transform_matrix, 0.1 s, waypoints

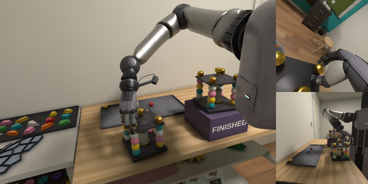R 385 -114 951, 0 -2 -100, -4 100 -2, 33, tips 13 17 104, 20 63 106, 5 61 105, -9 35 49. Base. Camera 255 316 1239, 22 -91 -36, -98 -20 -9
matrix: -0.999 -0.036 0.000 0.385 -0.036 0.999 -0.019 -0.114 0.000 -0.019 -1.000 0.951; gripper: 0.033; thumb: 0.013 0.017 0.104; index: 0.020 0.063 0.106; middle: 0.005 0.061 0.105; ring: -0.009 0.035 0.049
base: 0.000 0.000 0.000

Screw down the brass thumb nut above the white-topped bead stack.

matrix: -0.782 -0.623 -0.001 0.384 -0.623 0.782 0.001 -0.112 0.000 0.001 -1.000 0.952; gripper: 0.036; thumb: 0.013 0.015 0.105; index: 0.020 0.065 0.106; middle: 0.006 0.063 0.105; ring: -0.008 0.034 0.054
base: 0.000 0.000 0.001
